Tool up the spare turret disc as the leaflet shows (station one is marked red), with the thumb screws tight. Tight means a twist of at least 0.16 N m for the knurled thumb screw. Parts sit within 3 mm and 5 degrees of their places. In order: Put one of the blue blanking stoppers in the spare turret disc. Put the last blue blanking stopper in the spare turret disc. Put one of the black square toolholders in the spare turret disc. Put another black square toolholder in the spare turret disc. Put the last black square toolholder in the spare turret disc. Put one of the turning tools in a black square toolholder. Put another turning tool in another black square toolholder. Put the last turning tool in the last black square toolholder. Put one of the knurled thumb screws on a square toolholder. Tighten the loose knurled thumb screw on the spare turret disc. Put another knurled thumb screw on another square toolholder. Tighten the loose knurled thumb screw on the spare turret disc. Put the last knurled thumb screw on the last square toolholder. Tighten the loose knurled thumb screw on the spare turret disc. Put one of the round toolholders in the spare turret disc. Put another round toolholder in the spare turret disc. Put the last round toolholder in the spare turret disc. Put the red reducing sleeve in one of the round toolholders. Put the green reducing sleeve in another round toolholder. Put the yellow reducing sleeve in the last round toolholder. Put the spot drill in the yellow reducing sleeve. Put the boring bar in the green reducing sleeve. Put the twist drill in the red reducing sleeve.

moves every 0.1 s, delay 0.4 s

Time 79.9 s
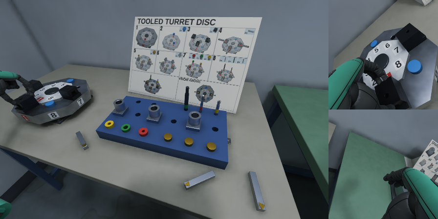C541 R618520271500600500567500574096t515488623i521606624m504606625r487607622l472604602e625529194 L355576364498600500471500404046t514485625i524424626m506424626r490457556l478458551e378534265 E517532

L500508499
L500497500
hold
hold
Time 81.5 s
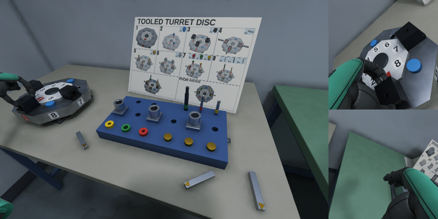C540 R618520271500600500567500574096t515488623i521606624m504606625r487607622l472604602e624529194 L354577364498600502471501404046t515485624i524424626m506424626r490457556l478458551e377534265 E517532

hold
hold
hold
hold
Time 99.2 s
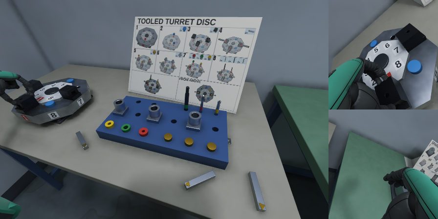C541 R618520271500600500567500574096t515488623i521606624m504606625r487607622l472604602e624529194 L355576364499600499471499404046t515485624i525424626m506424626r490457556l478458551e378534266 E517532

Li498518496m500518495
L500497500499500500500
hold
hold
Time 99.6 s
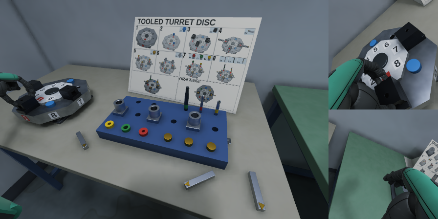C540 R618520271500600500567500574096t515488623i521606624m504606625r487607622l472604602e624529194 L354577364499600501471500404046t515485624i524424626m506424626r490457556l478458551e378534266 E517532

hold
hold
hold
L501499499
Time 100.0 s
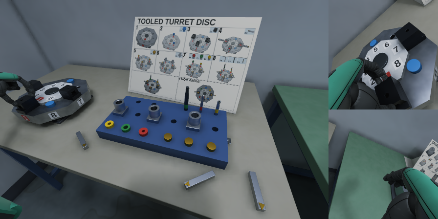C541 R618520271500600500567500574096t515488623i521606624m504606625r487607622l472604602e624529194 L355576364499600500471500404046t515485624i524424626m506424626r490457556l478458551e378534265 E517532

L501500498
L502502498
L502504498
L502506499
hold
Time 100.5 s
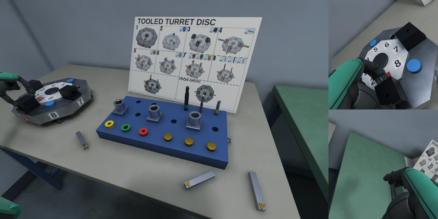C540 R618520271500600500567500574096t515488623i521606624m504606625r487607622l472604602e624529194 L354576364499600500471500404046t515485624i524424626m506424626r490457556l478458551e378534265 E517532

L500497500499500500500
hold
hold
hold
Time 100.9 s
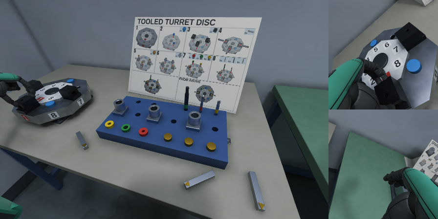C540 R618520271500600500567500574096t515488623i521606624m504606625r487607622l472604602e624529195 L354577364499600501471501404046t514485624i524424626m506424626r490457556l478458551e378534265 E517532

hold
hold
L501498499499501500500
L501500499
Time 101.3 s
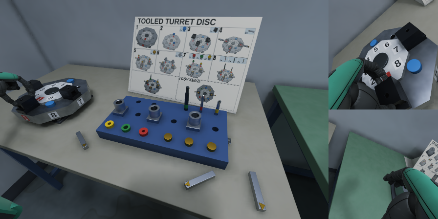C540 R618520271500600500567500574096t515488623i521606624m504606625r487607622l472604602e624529194 L355576364499600501471500404046t515485624i524424626m506424626r490457556l478458551e378534265 E517532

L501502499
L501504499
L501505499
L501506499
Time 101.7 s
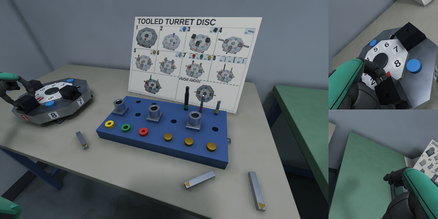C540 R618520271500600500567500574096t515488623i521606624m504606625r487607622l472604602e624529194 L355576364499600500470500404046t515485624i524424626m506424626r490457556l478458551e378534266 E517532

L501505499499501499500
hold
L500498500499500500500
hold
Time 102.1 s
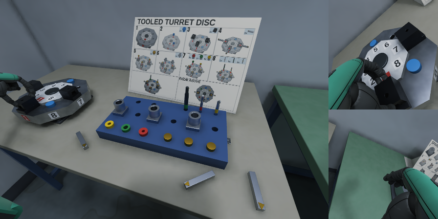C540 R618520271500600500567500574096t515488623i521606624m504606625r487607622l472604602e624529195 L354577364499600501471501404046t515485624i524424626m506424626r490457556l478458551e378534266 E517532

hold
hold
hold
hold
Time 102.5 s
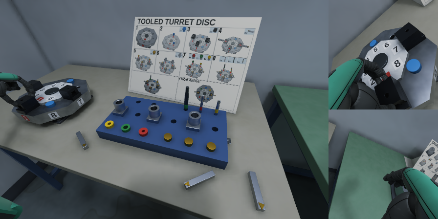C540 R618520271500600500567500574096t515488623i521606624m504606625r487607622l472604602e624529194 L354576364500600500471500404046t515485624i524424626m506424626r490457556l478458551e378534266 E517532

L501485499
L501473499
L500463499
L501465498
L502475498
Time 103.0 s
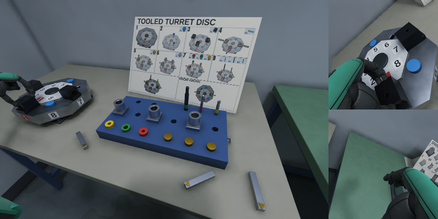C540 R618520271500600500567500574096t515488623i521606624m504606625r487607622l472604602e624529194 L355576364499600500470500404046t515485624i524424626m506424626r490457556l478458551e378534266 E517532

hold
hold
hold
hold
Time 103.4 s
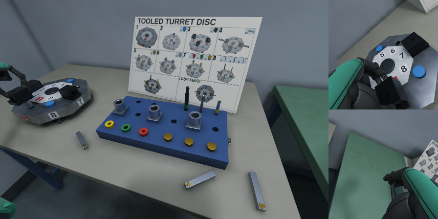C540 R618520271500600500567500574096t515488623i521606624m504606625r487607622l472604602e624529194 L355564364500600500471500404046t515485624i524424626m506424626r490457556l478458551e379534268 E517532

hold
L501498498
L501501498
L501503498500500501500
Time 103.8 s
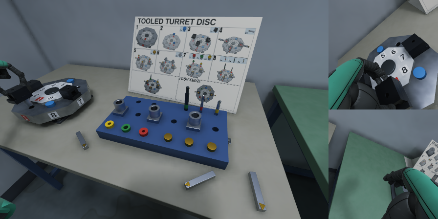C541 R618520271500600500567500574096t515488623i521606624m504606625r487607622l472604602e625529194 L355564364500600500471500404046t515485624i524424626m506424626r490457556l478458551e379534268 E517532

L501502499
L501502499
L501501499
L501502498
L501503498
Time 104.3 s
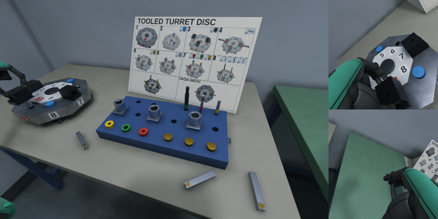C541 R618520271500600500567500574096t515488623i521606624m504606625r487607622l472604602e625529194 L355566364499600500470500404046t515485624i524424626m506424626r490457556l478458551e379534267 E517532

L501503498
L501502498
L501501498
L501502497
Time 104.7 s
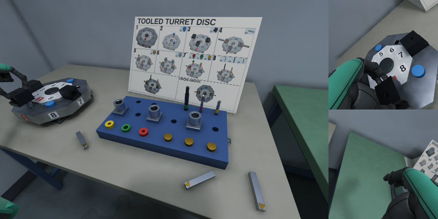C541 R618520271500600500567500574096t515488623i521606624m504606625r487607622l472604602e624529194 L355568364499600500471500404046t515485624i524424626m506424626r490457556l478458551e378534266 E517532

L501502498
L501502498
L501502498
L501502498
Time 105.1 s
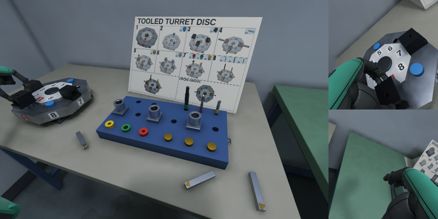C541 R618520271500600500567500574096t515488623i521606624m504606625r487607622l472604602e624529194 L355571364499600500470500404046t515485624i524424626m506424626r490457556l478458551e378533265 E517532

L501502498
L501502498
L501502498
L501502498
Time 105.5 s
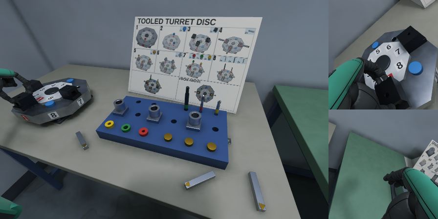C541 R618520271500600500567500574096t515488623i521606624m504606625r487607622l472604602e625529194 L355573364499600500470500404046t515485624i524424626m506424626r490457556l478458551e378533265 E517532

L501502498
L501502498
L501502498
hold
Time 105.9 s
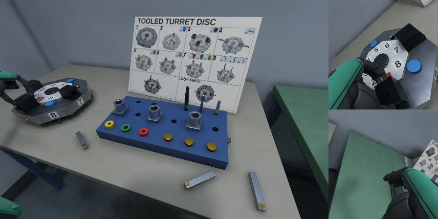C541 R618520271500600500567500574096t515488623i521606624m504606625r487607622l472604602e625529194 L355576364499600500471500404046t515485624i524424626m506424626r490457556l478458551e378533265 E517532

hold
L500497500500500500500
hold
hold
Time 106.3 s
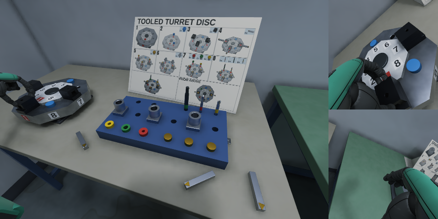C540 R618520271500600500567500574096t515488623i521606624m504606625r487607622l472604602e624529194 L354576364499600501471501404046t515485624i524424626m506424626r490457556l478458551e378533265 E517532

hold
L501496499
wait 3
Lt503465491m499518494
L500499499t501483497i499509498m500509497
Lt500501500i500499500m500500501
Lm500499500
Lt500501500i500498500m500498500
Lt500501500i500498500m500498500
Lt500503500i500497500m500497500
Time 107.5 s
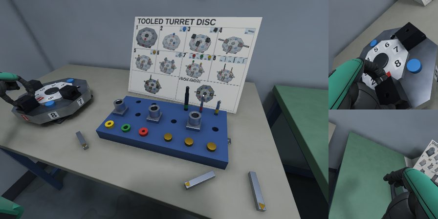C540 R618520271500600500567500574096t515488623i521606624m504606625r487607622l472604602e624529194 L354576364499600501471501404047t515486624i525424626m507424626r490457556l478458551e378533265 E517532

L501500500i500497500m500497499r500501504l500501501
Lt500500499i499499500m500499499l501503503
Lt500498500r500503505l501503505
Lt500497500i499501500r500501505l501501505
Lr500501505l500500504
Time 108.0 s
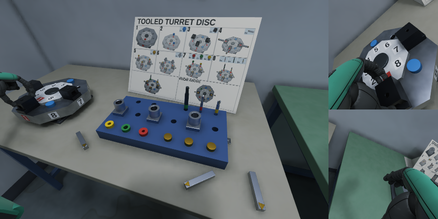C540 R618520271500600500567500574096t515488623i521606624m504606625r487607622l472604602e624529194 L354576364499600501471501404055t515489624i525419626m507419626r490458557l478458551e378533265 E517532

Lr500499503
Lr500500502l500500502
hold
Lt500498500r500500501
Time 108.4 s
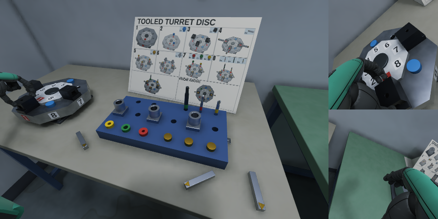C540 R618520271500600500567500574096t515488623i521606624m504606625r487607622l472604602e624529194 L354576364499600501471501404053t515487624i524420626m507419626r490460564l478461557e378533265 E517532

L499500501
L499501501499501500500
hold
L500500501500500500500t499498500
hold
L500500500
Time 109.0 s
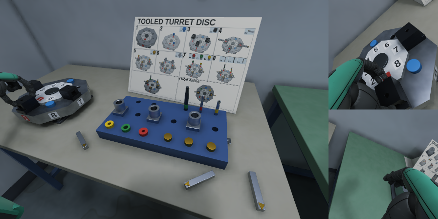C540 R618520271500600500567500574096t515488623i521606624m504606625r487607622l472604602e624529194 L354576364499600501471501404053t515487624i523420626m507419626r490460566l478461559e378534266 E517532

L500500500t499497500
L500497499
L500493499t499497500
L500487499
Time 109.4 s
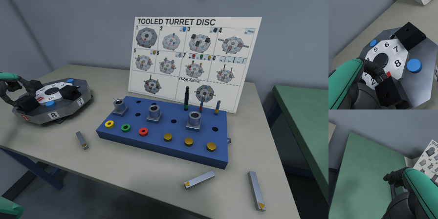C540 R618520271500600500567500574096t515488623i521606624m504606625r487607622l472604602e624529194 L354576364499600501470500405053t515487624i523420626m507419626r490460566l478461559e378534266 E517532

L503482499
L512477497500502500500t501500500
L524476494500505500500t501501500
L543486489500510500500t501502500
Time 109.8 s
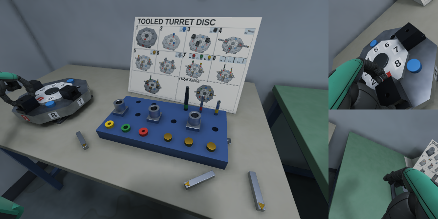C540 R618520271500600500567500574096t515488623i521606624m504606625r487607622l472604602e624529194 L354575364499600501470500405052t514486624i523420626m507419626r490460566l478461559e378534266 E517532

L560499484500513500500
L568507481499514500500t500501500
L570508481499514499500
L570509482499514498500
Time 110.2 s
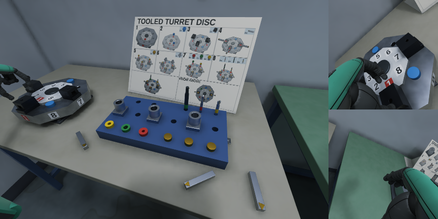C540 R618520271500600500567500574096t515488623i521606624m504606625r487607622l472604602e624529194 L361566362499600501466500406051t515485624i523420626m507419626r490460566l478461559e377530261 E517532

L570509482500515499500
L570508482500515499500
L570507481500515499500
L570507481499514499500
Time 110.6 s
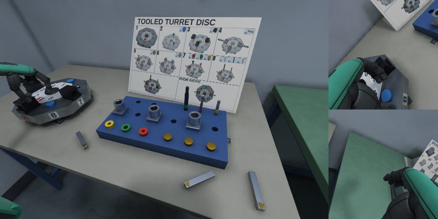C540 R618520271500600500567500574096t515488623i521606624m504606625r487607622l472604602e624529195 L388568355498600501449500414052t515486624i523420626m507419626r490460566l478461559e375525252 E517532

L569507480499514499500
L568508479500514499500
L568507477500514499500
L568507476500514499500
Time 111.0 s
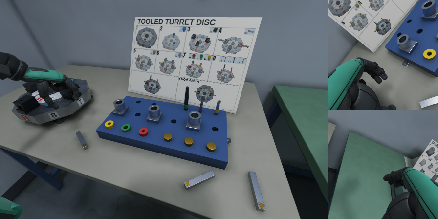C540 R618520271500600500567500574096t515488623i521606624m504606625r487607622l472604602e624529194 L416572348499600501432500426052t515486624i523420626m507419626r490460566l478461559e376525252 E517532

L567507475500514499500
L566507473500514499500
L566507472499514499500
L565507471499514499500
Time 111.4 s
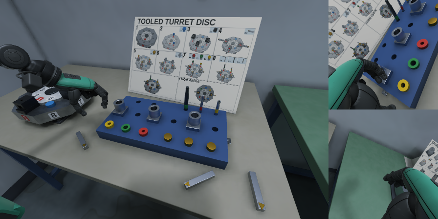C540 R618520271500600500567500574096t515488623i521606624m504606625r487607622l472604602e624529194 L444575339499600501419499441052t515486624i523420626m507419626r490460566l478461559e376529259 E517532

L565507470500514500500e524532544
L564506468500514500500
L564506467500514500500
L563507465500513499500
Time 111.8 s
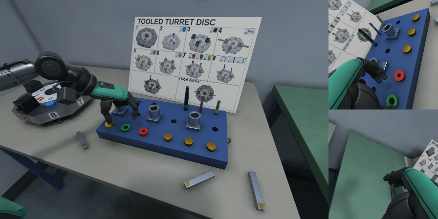C540 R618520271500600500567500574096t515488623i521606624m504606625r487607622l472604602e624529194 L471578328500600500409500458052t515486624i523420626m507419626r490460566l478461559e381540274 E517532

L562507465500513499500
L562507465500513499500e555521537
L562506465500513499500
L562506464501514499500
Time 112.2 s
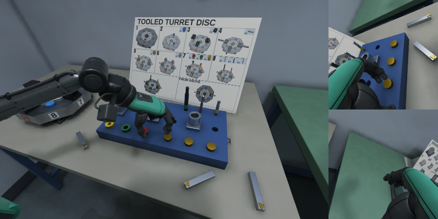C540 R618520271500600500567500574096t515488623i521606624m504606625r487607622l472604602e624529194 L497581316499600499403499476052t515486624i523420626m507419626r490460566l478461559e397553292 E517532

L562506464500514499500
L562507464500513500500
L560508466500513500500
L555514468500512499500
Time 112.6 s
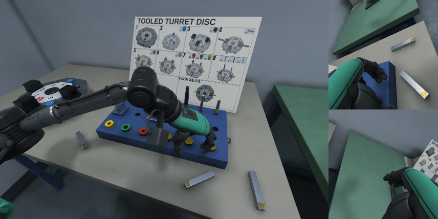C541 R618520271500600500567500574096t515488623i521606624m504606625r487607622l472604602e624529194 L522584301500600499400500494052t515486624i523420626m507419626r490460566l478461559e421560306 E517532

L546521474500510498500
L528527484500506498500
L512527493e506509495
L502518499500500499500
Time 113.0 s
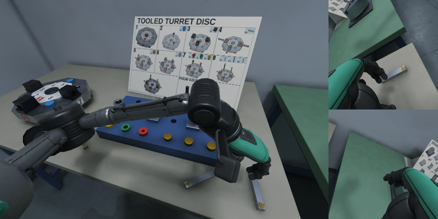C541 R618520271500600500567500574096t515488623i521606624m504606625r487607622l472604602e624529194 L546587287499600499401499514052t515486624i523420626m507419626r490460566l478461559e448564310 E517532

hold
hold
hold
L500500501t500497500i500504500m500504500
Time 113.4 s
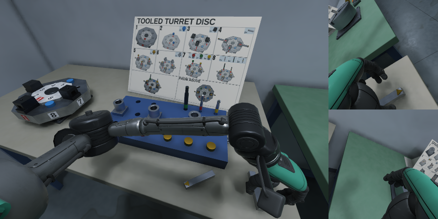C540 R618520271500600500567500574096t515488623i521606624m504606625r487607622l472604602e624529194 L557597281500600499402500521052t515486624i523420626m507419626r490460566l478461559e454567308 E517532

L499502501t500495500i500505500m500506500
L499505501i500505500
L499506501t500496500i500506500m500506500
L499506501t500496500i500506500m500505500
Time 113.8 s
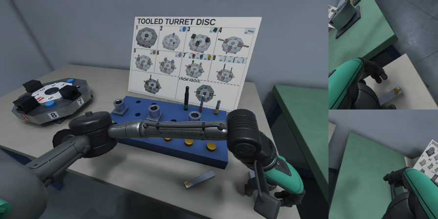C540 R618520271500600500567500574096t515488623i521606624m504606625r487607622l472604602e624529194 L557598281500600499402500521052t515486624i523420626m507419626r490460566l478461559e454567308 E517532

L499505501501499500500t500496500
L499505501t500499500
L500505500500500500500t500494499i500503499m500503499r500500499
L500506500t500498500i500500499m500500499r500501500
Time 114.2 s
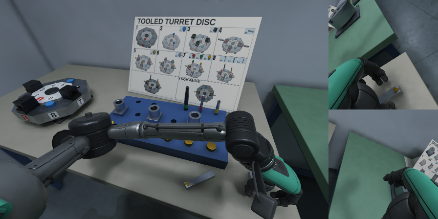C540 R618520271500600500567500574096t515488623i521606624m504606625r487607622l472604602e624529194 L557600282500600499402500521039t515481624i523427626m506427626r490460566l478461559e453568307 E517532

L500506500i500499500r500500501
L500506500m500499500r500500501
L500506500
L500506500
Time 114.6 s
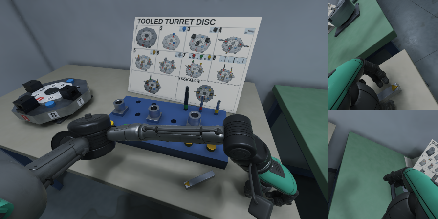C540 R618520271500600500567500574096t515488623i521606624m504606625r487607622l472604602e624529194 L556602282500600500402500520031t515477624i523431625m506431625r490460566l478461559e453569307 E517532

L500500500
hold
hold
hold
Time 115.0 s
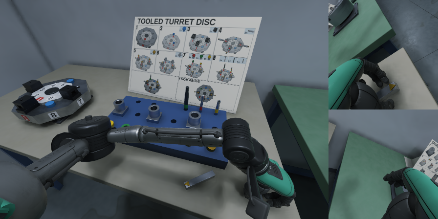C540 R618520271500600500567500574096t515488623i521606624m504606625r487607622l472604602e624529194 L556604282500600500402500520032t515477624i523430626m506430625r490460566l478461559e452570307 E517532

hold
Lt499500500
Lt499499500i500501500
Lt500494500i500505500m500504501
